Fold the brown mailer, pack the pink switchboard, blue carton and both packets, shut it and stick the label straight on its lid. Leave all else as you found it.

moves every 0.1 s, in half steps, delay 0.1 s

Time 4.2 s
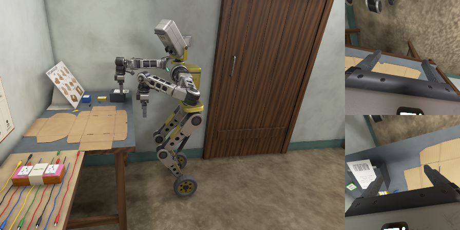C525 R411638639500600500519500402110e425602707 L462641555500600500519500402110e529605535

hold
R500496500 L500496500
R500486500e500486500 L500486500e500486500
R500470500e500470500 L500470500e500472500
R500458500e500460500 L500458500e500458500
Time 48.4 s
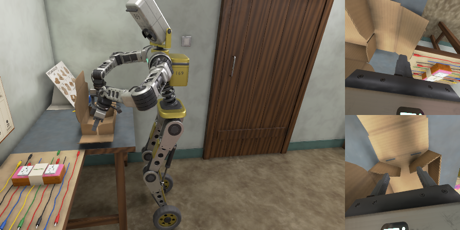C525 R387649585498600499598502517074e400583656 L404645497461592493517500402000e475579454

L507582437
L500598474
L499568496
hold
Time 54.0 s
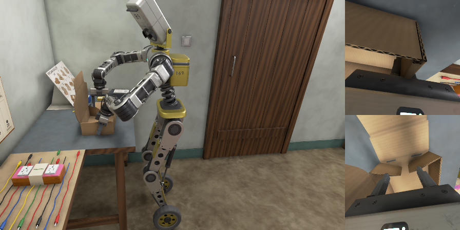C525 R387649587498600498598503517073e401583658 L399665529463593493518500402010e452600470

L496536495500500504500
R504514509501506497500 L496534495
R509482512498526501500 L496526495
R512454519494542507500 L496522495
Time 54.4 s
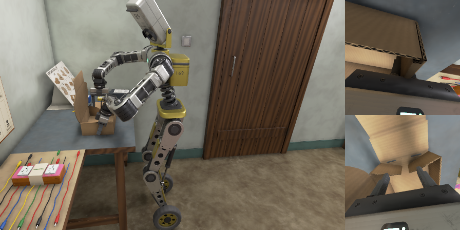C525 R387648588498600498599502513075e401583659 L399665529464593494518500402010e452600470

R501450534489548511500 L496520495
R491468553489550511500
R485488570490550508500
R482502580490550508460
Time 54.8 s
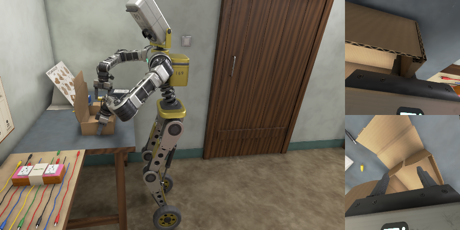C525 R388640598488599493597509476075e405580670 L399665529464593494518500402010e452600470

R479512583491550510460e553490576
R479520583491550510460
R481528583488550509461
R483534582488550509500
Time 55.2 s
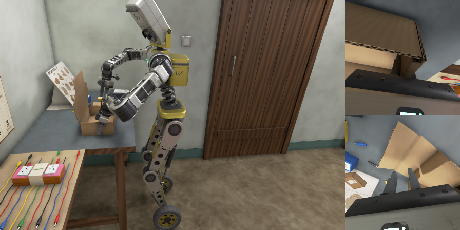C525 R383642616478597492579513440015e417579686 L399665529464593494518500402010e452600470

R480536581489550511500
R483538576491550510500
R487546559491548510500
R489558539491546510500
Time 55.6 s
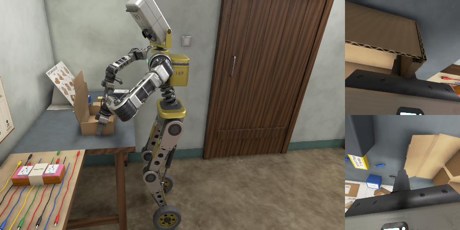C525 R380650633468594494550511414000e430579697 L399665529464593494518500402010e452600470

R494574517490548508500
R498574501490544508500
R501544497494524507500
hold
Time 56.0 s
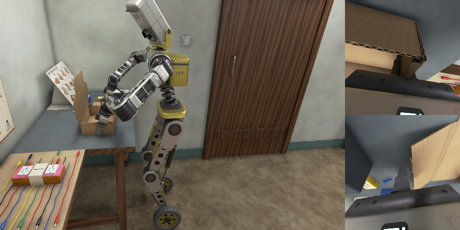C525 R379665637461592499519507402000e431586696 L399665529464593494518500402010e452600470

hold
hold
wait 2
R495502498
hold
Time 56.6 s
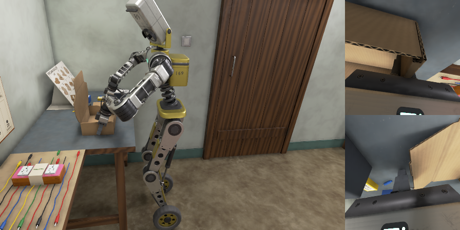C525 R379665637460592499518507402000e432586696 L399665529464593494518500402010e452600470

hold
hold
R500504489492500497500
R502504478488500496500
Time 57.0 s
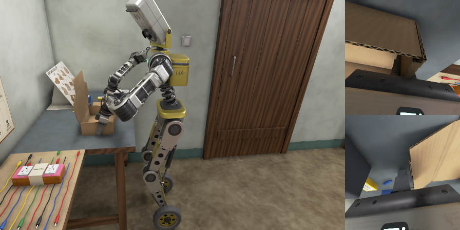C525 R379665636460592498518506402000e431586696 L399665529464593494518500402010e452600470

R504484473497500499500
R506466465509500501500e474498484
R507476452516500502500
R508494443523500504500
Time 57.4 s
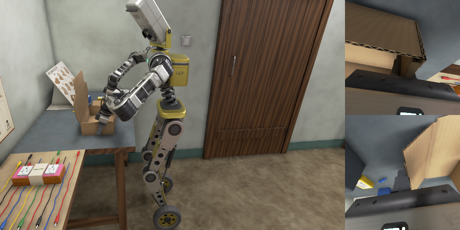C525 R380661630460592499518506402000e429586694 L399665529464593494518500402010e452600470

R508502445526500505500
R510502449523500504500
R509500458515500500500
R508492467
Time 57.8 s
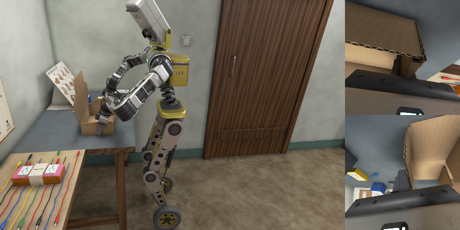C525 R382660619458590513518523404000e418593682 L399665529464593494518500402010e452600470

R504476473493500498500
R503466475481500497500
R503460471477500496500
R505458457474500495500
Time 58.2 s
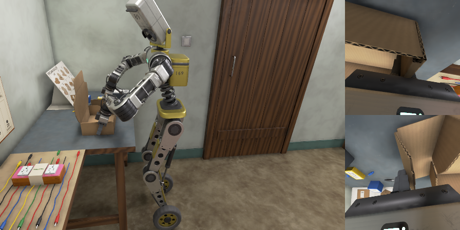C525 R383654614459591507518515403000e416593680 L399665529464593494518500402010e452600470

R507464446470500495500e499490503
R508470439470500495500e496492500
R508478439473498496500
R509488441475498497530
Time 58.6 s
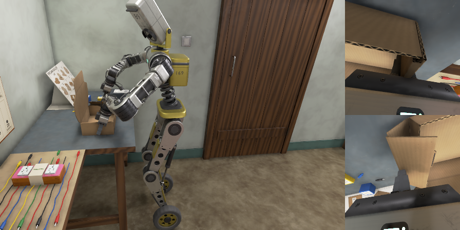C525 R385646603463592488518494402000e416591681 L399665529464593494518500402010e452600470

R507502452470500495500
R503512464465500492540
R502514473470500495525
R502512473481500497504
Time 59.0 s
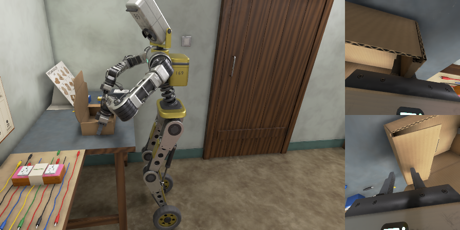C525 R387646594466588468517472406055e418593682 L399665529464593494518500402010e452600470

R501510476
R502512482503500501500
R501522487516500502500
R500528489525500503500
